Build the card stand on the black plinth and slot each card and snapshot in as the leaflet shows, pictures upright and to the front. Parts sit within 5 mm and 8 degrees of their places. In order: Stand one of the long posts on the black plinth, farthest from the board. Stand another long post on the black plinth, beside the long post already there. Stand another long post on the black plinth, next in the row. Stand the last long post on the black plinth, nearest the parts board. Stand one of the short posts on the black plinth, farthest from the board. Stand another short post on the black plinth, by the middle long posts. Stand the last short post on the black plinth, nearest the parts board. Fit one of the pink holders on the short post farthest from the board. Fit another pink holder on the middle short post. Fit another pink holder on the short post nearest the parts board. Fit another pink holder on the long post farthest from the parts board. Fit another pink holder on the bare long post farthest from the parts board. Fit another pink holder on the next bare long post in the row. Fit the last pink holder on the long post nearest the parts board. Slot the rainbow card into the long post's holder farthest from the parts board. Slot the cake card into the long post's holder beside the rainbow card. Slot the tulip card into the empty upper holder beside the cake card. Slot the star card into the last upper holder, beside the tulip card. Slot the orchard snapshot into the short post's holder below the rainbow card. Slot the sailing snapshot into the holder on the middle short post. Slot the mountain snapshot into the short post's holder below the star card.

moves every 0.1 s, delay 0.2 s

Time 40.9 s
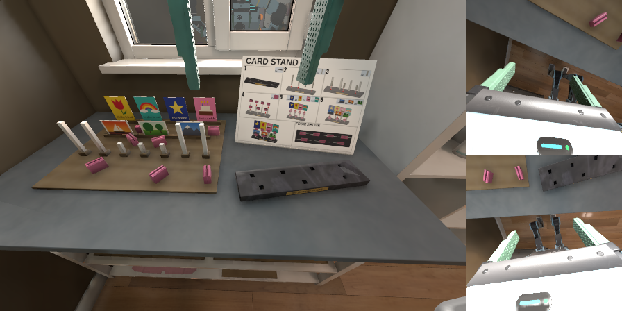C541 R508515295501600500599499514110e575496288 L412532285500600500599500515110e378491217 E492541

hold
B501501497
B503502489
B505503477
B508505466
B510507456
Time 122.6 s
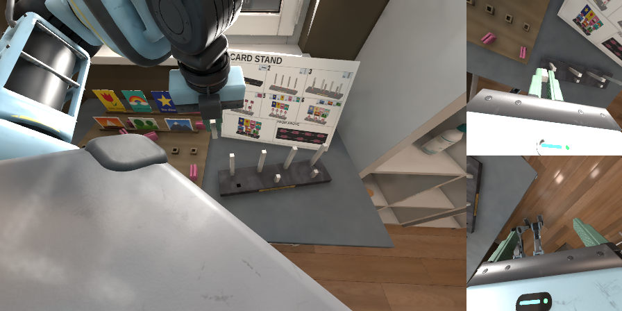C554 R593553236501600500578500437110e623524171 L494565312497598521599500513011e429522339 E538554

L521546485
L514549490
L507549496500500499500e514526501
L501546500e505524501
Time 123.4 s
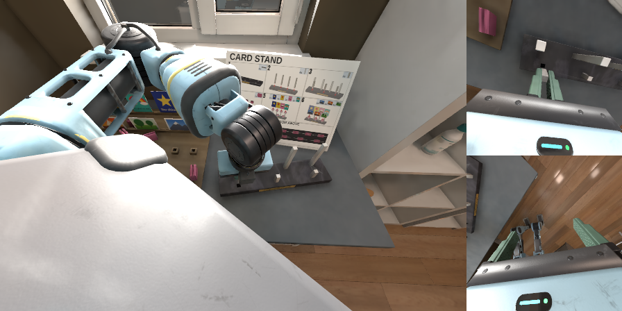C554 R593552236500600500578500437110e623523171 L507601302497598521599500513011e451539342 E538554

hold
hold
hold
hold
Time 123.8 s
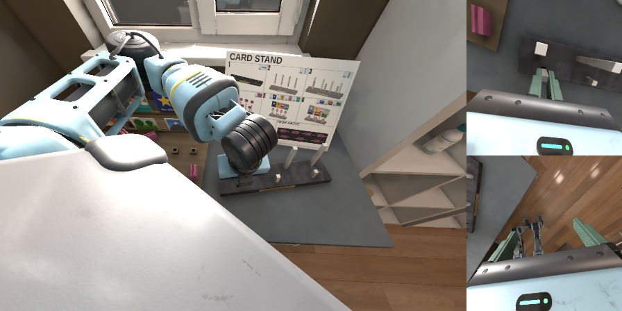C554 R593552236500600500578500437110e623524171 L507604303497598521599500513011e451540342 E538554

hold
L500505500
L499510501501501500500
L499511501
L500508500
L501507500
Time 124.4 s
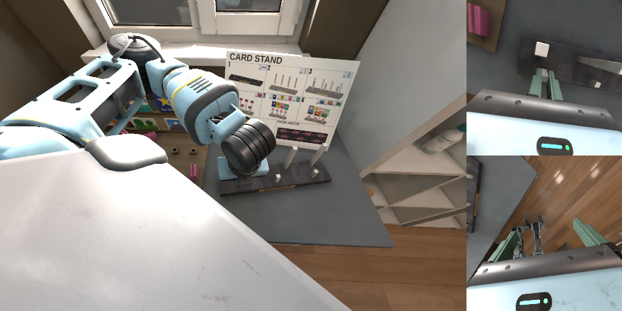C554 R593552236500600500578500437110e623524171 L507606303497598522599500512011e451541342 E538554

L500507500
L500508500
L500509500
L500508500
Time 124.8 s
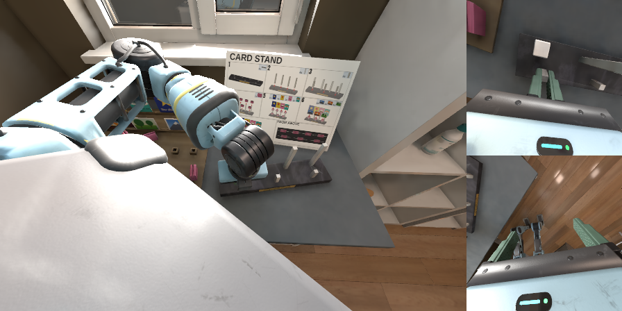C554 R593552236500600500578500437110e623524171 L507610303497598521599500512011e451543342 E538554

L500507500
L500505500
hold
hold
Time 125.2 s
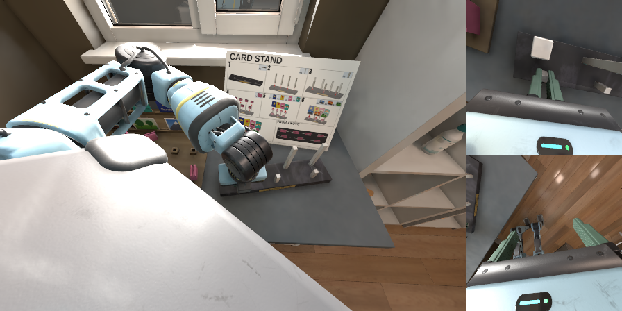C554 R593552236500600500578500437110e623524171 L507613303497598522599500512011e452546342 E538554

L500502500499500500517
hold
hold
hold
L500500500
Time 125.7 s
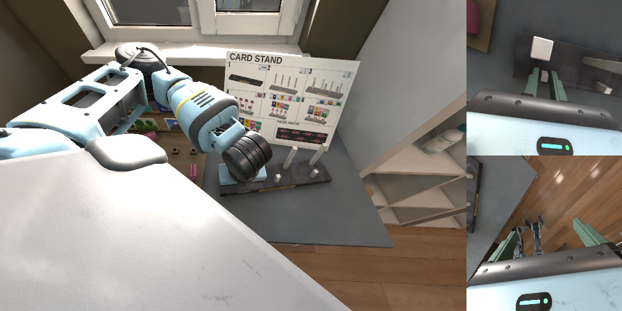C554 R593552236500600500578500437110e623524171 L507613303497598521599500512028e451546342 E538554

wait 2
L500493499
L500484497e502489500
L501472494e506481499
L501464491e507478499
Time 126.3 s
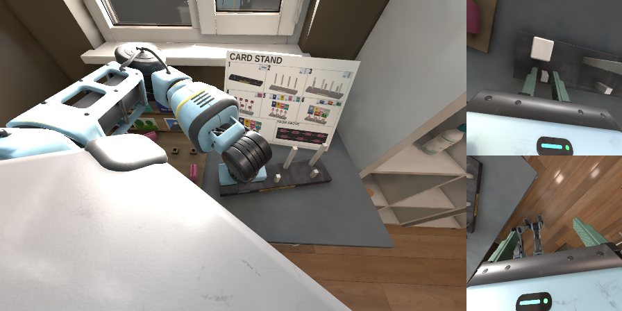C554 R593552236500600500578500437110e623524171 L507612302497598521599500512028e451545342 E538554

L501462491e507478498
L500464493e503480499
L498469500497500500500e492482499
L493473508495500499500
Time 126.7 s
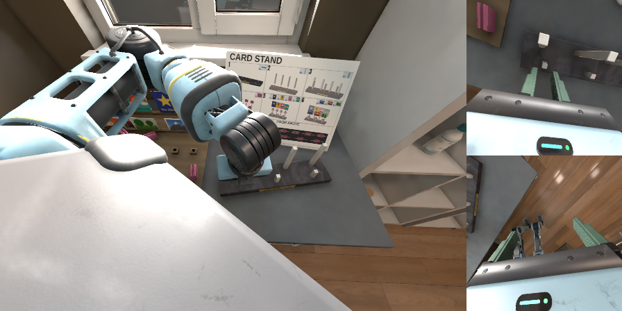C554 R593553236500600500578500437110e623524171 L507596299498598521599500512028e454534342 E538554

L484476520493500499500
L475481529491501499505
L468490533490501499500
L463499531490500499504
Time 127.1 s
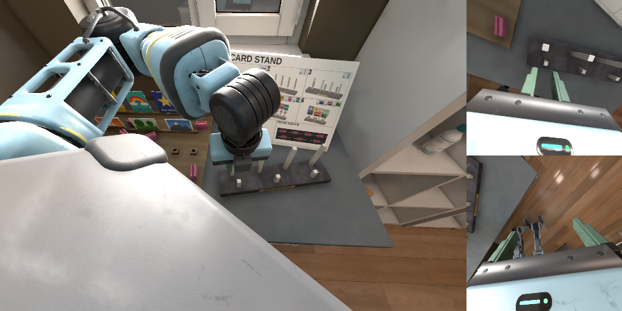C554 R593553236500600500578500437110e623524171 L504586303498599515599500512028e443531342 E538554

L461510526490500499500
L460519520490501499503
L461527512490501499500
L464533505491500499500
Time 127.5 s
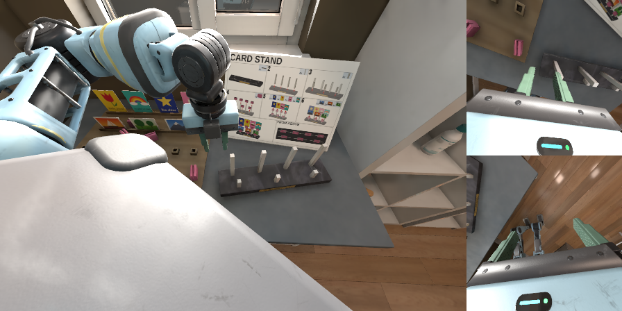C554 R593553236500600501578500437110e623524171 L487586318501600498599500511040e408538335 E538554

L471535498492500499500
L479534493493500500500
L487527493495500500500
L494517495496500500500
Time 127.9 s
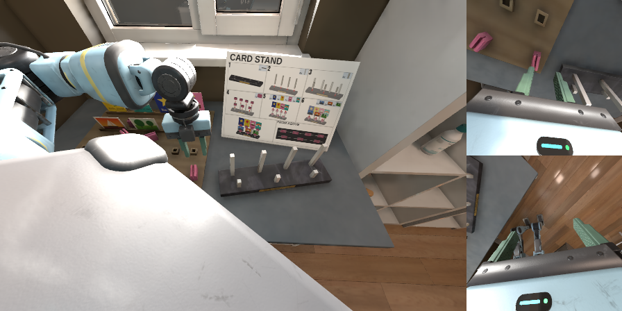C554 R593553236500600501578500437110e623524171 L474598320502599485599499511040e395542327 E538554

L498509497
hold
L500501499
hold
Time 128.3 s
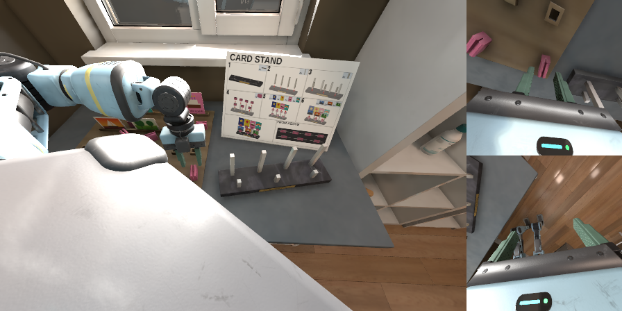C554 R593553236500600500578500437110e623524171 L470607317502598479599500511040e392544325 E538554

L500500500
hold
hold
L500504498
L500509496499501499500
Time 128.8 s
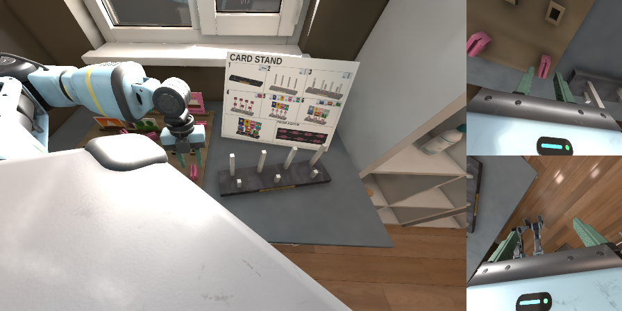C554 R593553236500600500578500437110e623524171 L470607317502598479599500511040e392544325 E538554

L500512495
L500514497500500500500
L500513497
L500511498
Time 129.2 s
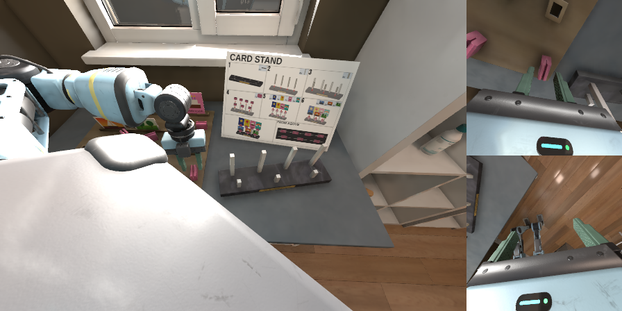C554 R593553236500600500578500437110e623524171 L470611315503598479600500510040e392545325 E538554

L500508498
L500505499
hold
hold
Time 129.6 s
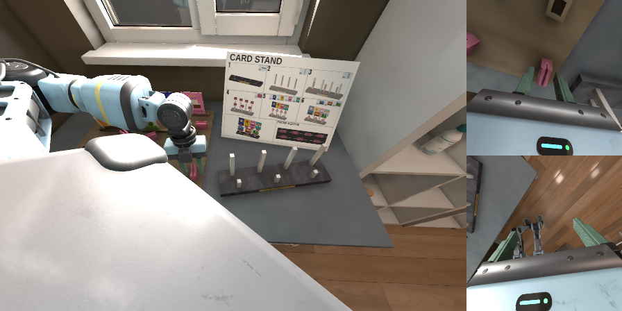C554 R593553236500600500578500437110e623524171 L470616314502598479600500510040e393546325 E538554

L500500500500500500460
hold
hold
hold
hold
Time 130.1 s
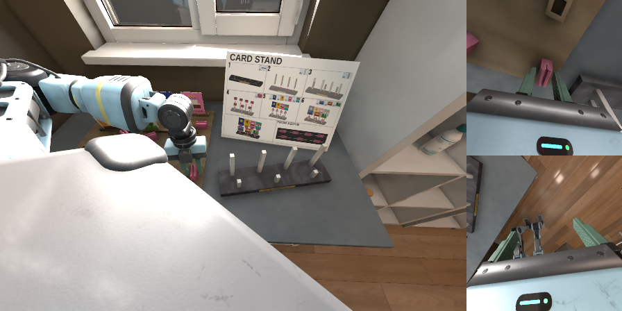C554 R593553236500600500578500437110e623524171 L470616314502598479600500510026e393546325 E538554

hold
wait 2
L500492500
L501485499500501500500
L505481494500505500500
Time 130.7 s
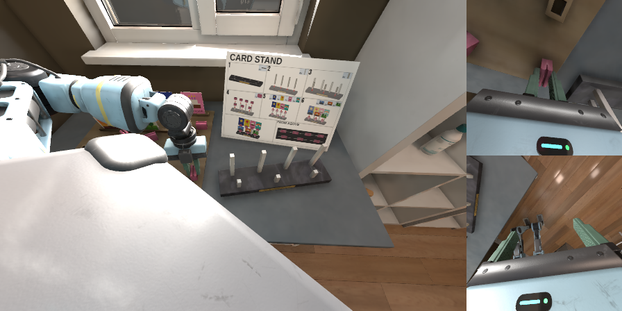C554 R593553236500600500578500437110e623524171 L470616314502598479600500510020e393546325 E538554

L511479487500509500500e513494510
L520479480500514500500
L529480476500517500500
L536482475500518500500
